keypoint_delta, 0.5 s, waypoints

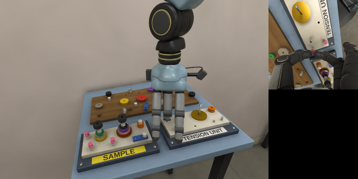R 83 318 381, -1 100 -5, -18 -5 -98, 5, tips 0 -16 158, 30 103 172, 0 12 160, -30 102 172. Base. Camera 382, -4 50 87, 100 8 0

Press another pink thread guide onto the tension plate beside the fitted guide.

R501506500498500495500500506t500502499i500500500m500497498r500500500
